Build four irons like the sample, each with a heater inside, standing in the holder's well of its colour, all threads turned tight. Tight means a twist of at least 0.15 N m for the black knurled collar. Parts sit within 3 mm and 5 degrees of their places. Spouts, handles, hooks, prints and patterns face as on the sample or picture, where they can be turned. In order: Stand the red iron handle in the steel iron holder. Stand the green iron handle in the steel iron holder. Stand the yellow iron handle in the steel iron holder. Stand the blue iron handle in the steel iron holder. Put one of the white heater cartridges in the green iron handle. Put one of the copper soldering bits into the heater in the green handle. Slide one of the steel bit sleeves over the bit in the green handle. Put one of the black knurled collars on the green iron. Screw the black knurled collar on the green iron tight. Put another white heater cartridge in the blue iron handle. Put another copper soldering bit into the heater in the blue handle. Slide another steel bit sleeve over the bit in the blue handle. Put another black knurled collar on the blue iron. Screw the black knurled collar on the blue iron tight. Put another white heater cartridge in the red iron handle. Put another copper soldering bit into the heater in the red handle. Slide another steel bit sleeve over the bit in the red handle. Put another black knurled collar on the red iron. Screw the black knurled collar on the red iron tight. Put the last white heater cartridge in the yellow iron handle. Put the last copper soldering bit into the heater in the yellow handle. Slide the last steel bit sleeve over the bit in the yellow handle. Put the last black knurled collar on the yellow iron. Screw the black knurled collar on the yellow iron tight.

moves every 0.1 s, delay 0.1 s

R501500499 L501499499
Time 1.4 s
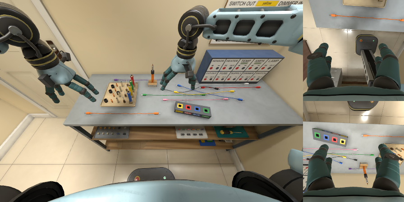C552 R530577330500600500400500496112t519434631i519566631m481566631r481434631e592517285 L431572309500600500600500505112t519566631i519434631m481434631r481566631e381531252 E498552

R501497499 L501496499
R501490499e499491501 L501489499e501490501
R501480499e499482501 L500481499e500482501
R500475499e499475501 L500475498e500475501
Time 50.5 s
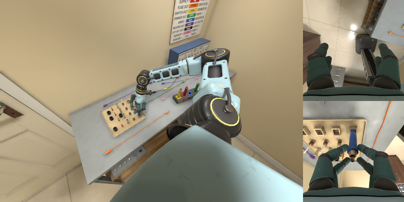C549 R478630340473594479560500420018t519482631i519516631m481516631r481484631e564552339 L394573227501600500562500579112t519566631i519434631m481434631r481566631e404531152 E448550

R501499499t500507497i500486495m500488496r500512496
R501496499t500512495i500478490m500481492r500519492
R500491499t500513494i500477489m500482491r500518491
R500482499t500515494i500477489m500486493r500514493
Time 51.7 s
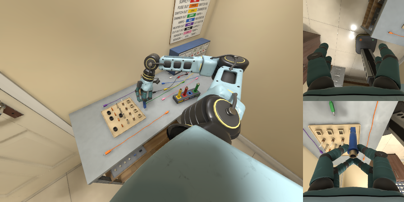C549 R492609347471594480558500418014t519484630i519514631m481506628r481494628e580557328 L394573227501600500562500579112t519566631i519434631m481434631r481566631e404531152 E448550

R556479527500504499500
R556481528500503499500e518512479
R557483529500503499500e514511482
R558486529500503499500e510511485
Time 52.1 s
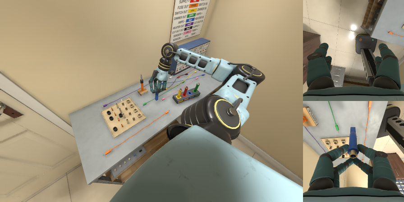C549 R512601358470594481554500416014t519484630i519514631m481506628r481494628e588561319 L393573227501600500562500579112t519566631i519434631m481434631r481566631e404531153 E448550

R558487529500504499500
R558489529500504499500
R559491529500504499500
R559494529500503499500e504490497
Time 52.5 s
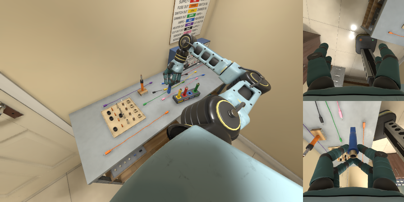C549 R533597369469594483549500413014t519484630i519514631m481506628r481494628e590563316 L393573227500600500562500579112t519566631i519434631m481434631r481566631e404531152 E448550

R559496529501503499500e503486499
R559499529501503499500
R558502530501504499500
R556508529500504499500
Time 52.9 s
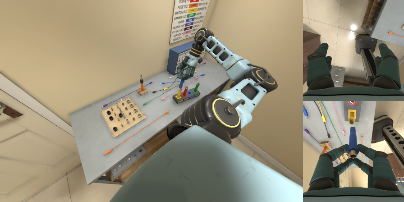C549 R554595379469594484546500411014t519484630i519514631m481506628r481494628e590558316 L393573227500600500562500579112t519566631i519434631m481434631r481566631e404531152 E448550

R553514527501504499500
R544523521501503498500
R534531516501502498500
R520536509
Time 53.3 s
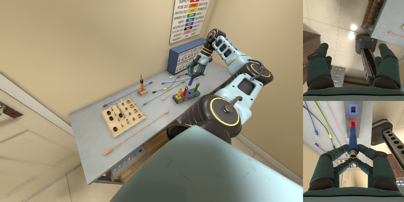C549 R571602389468593485542500409014t519484630i519514631m481506628r481494628e586556321 L393573227500600500562500579112t519566631i519434631m481434631r481566631e404531152 E448550

R510537504
R503532500e498506502
R502526499
R501518499
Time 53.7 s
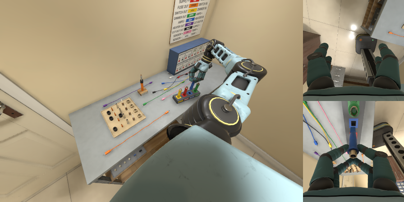C549 R575615390469594485542499409014t519484630i519514631m481506628r481494628e585558323 L393573227500600500562500579112t519566631i519434631m481434631r481566631e404531152 E448550

R501511499
R500505499
Rt500509497i500483493m500494497r500507497
Rt500506499i500488496m500499500r500501500
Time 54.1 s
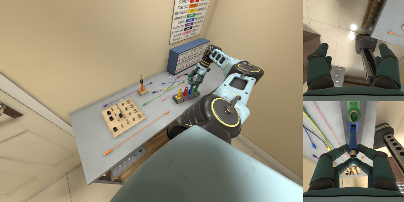C549 R575619391469594485542499409014t519484630i519514631m481506628r481494628e585558323 L393573227500600500562500579112t519566631i519434631m481434631r481566631e404531152 E448550

hold
hold
hold
Ri500489496m500498499
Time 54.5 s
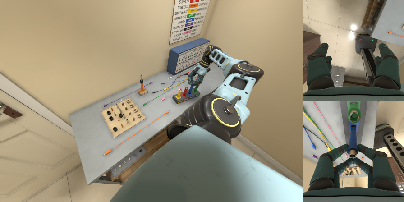C549 R575619391469594485542500409015t519483631i519514631m481507628r481493628e585558323 L393573227500600500562500579112t519566631i519434631m481434631r481566631e404531152 E448550

Rt500506497i500490496m500499499r500501499
Rt500506498
Rt500505498i500491497m500499500r500500499
Rt500507498i500489496r500502500
Rm500497499r500503499
Ri500488495
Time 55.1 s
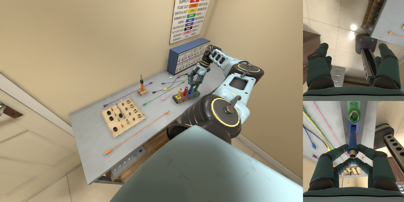C549 R575619391469594485542500409015t519483631i519514631m481507629r481493628e585558323 L393573227500600500562500579112t519566631i519434631m481434631r481566631e404531152 E448550

R501502497
R501504497501500500500
R501506497
R501506498
R501505498
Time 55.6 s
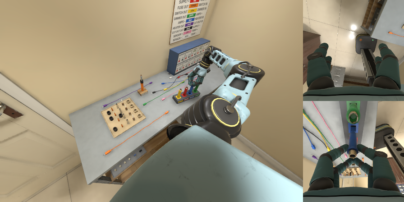C549 R575621390469594486542500409015t519483631i519514631m481507628r481493628e585559322 L393573227500600500562500579112t519566631i519434631m481434631r481566631e404531152 E448550

R500504499
hold
R500501499
R500500498
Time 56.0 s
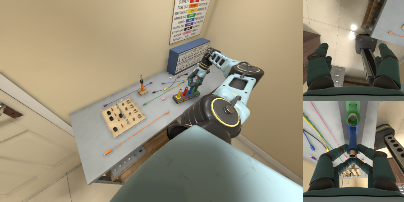C549 R576623390469594486542500409015t519483631i519514631m481507628r481493628e585559322 L393573227500600500562500579112t519566631i519434631m481434631r481566631e404531152 E448550

R500500498
hold
hold
R500502499
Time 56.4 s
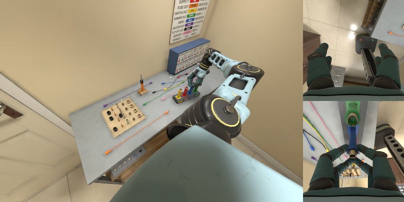C549 R575623390469594486542500409015t519483631i519514631m481507628r481493628e585559322 L393573227500600500562500579112t519566631i519434631m481434631r481566631e404531152 E448550

R500506499
R500509499
R501510499t500505498i500492497m500498499r500502499
R501510499t500502500i500497499m500499500r500501500
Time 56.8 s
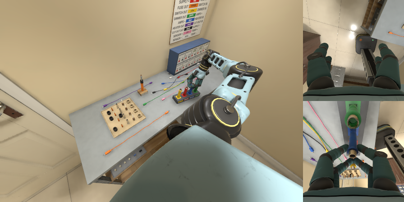C549 R576626390469594486542500409015t519483631i519514631m481507628r481493628e584559323 L393573227500600500562500579112t519566631i519434631m481434631r481566631e404531152 E448550

R500508499t500499500i500501500m500501500r500499500
R500505498t500497500i500503500m500503500r500497500
Rt500495500i500505500m500505500r500495500
Rt500493500i500507500m500511502r500489502
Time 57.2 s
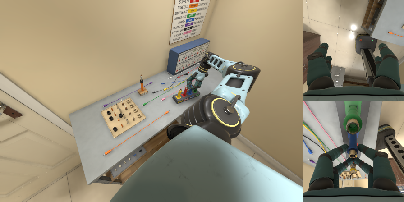C549 R576629390469594486542500409021t519480631i519517631m481509629r481491628e584559324 L393573227500600500562500579112t519566631i519434631m481434631r481566631e404531152 E448550

Rt500497500m500511502r500489502
Ri500503500m500510502r500490502
R500498499
R500495499t500501500
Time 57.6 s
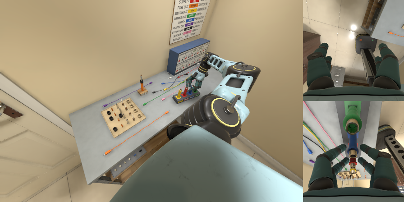C549 R576629390469594486542500409030t519476631i519522631m481520631r481480631e584559324 L393573227500600500562500579112t519566631i519434631m481434631r481566631e404531152 E448550

R500491499t500504500i500497500m500499501r500501501
R500483498t500504499i500493498m500494499r500505499
R500475498t500503500i500498500m500498500r500502500
R495471497500501500500t500501500
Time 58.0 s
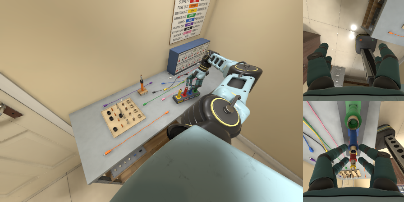C549 R575624390469594486541500409022t519480631i519518631m481518631r481482631e585558322 L393573227500600500562500579112t519566631i519434631m481434631r481566631e404531152 E448550

R487472496500502500500e507501492
R473477494500505499500e509502488
R460482492501508497500m500501500e509505489
R448488490501510496500r500499500e507502491
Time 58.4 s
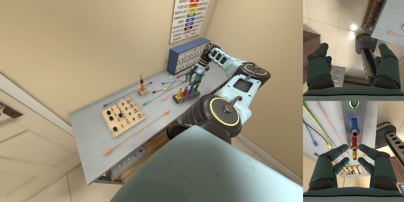C549 R567615389470595489536500407023t519480631i519520631m481519631r481481631e588558319 L393573227500600500562500579112t519566631i519434631m481434631r481566631e404531153 E448550

R440492489501512496500
R437496488501512497500
R436498488501512497500
R436501488501512497500
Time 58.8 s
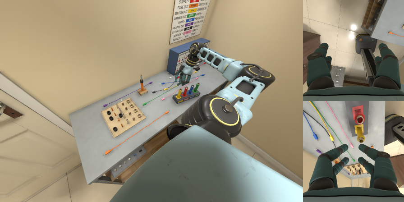C549 R545613385475597494522500403023t519480631i519520631m481520631r481480631e589558318 L393573227500600500562500579112t519566631i519434631m481434631r481566631e404531153 E448550

R436503488501513496500
R435505488501513496500
R435505488500513496500
R436506488500513496500
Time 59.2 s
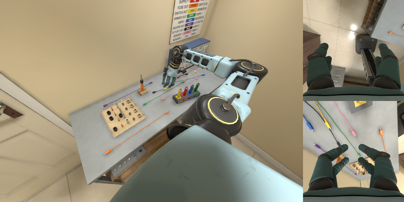C549 R522615382480598499506500400023t519480631i519520631m481520631r481480631e583555325 L393573227500600500562500579112t519566631i519434631m481434631r481566631e404531152 E448550

R436507489500512496500
R437509489500512496500
R437509489500512497500
R438510489500513496500
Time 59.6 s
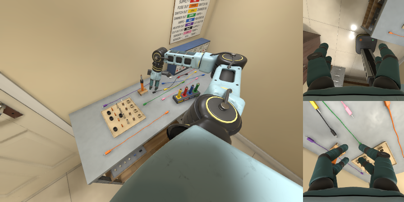C549 R499618378486599501491500400023t519480631i519520631m481520631r481480631e570553335 L394573227500600500562500579112t519566631i519434631m481434631r481566631e404531152 E448550

R438511489499513496500e446493525 Le500500501
R438512489499513496500
R438513489499513496500
R439515489500513496500
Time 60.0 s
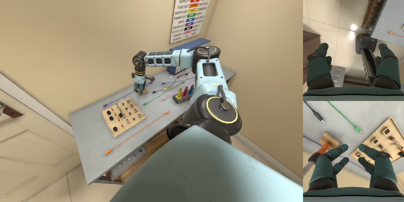C549 R477622375492600502475500403023t519480631i519520631m481520631r481480631e550551343 L394573227500600500562500579112t519566631i519434631m481434631r481566631e404531152 E448550

R439517489499513497500
R442518490499512497500
R446520491499511497500
R453522492499510497500
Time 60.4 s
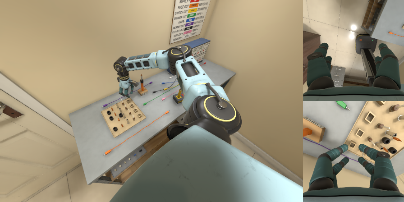C549 R455629371498600501460500408023t519480631i519520631m481520631r481480631e526553344 L394573227500600500562500579112t519566631i519434631m481434631r481566631e405531152 E448550

R461524493499509498500
R474527495500506499500
R486529497
R496528499501501500500
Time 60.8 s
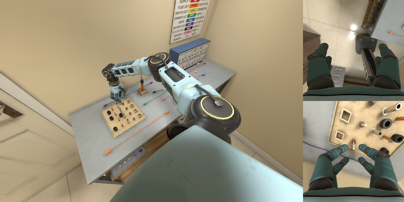C549 R444639369501600500452500412023t519480631i519520631m481520631r481480631e511559340 L394573227500600500562500579112t519566631i519434631m481434631r481566631e405531152 E448550

R500524500
R501518500
R501512500
hold
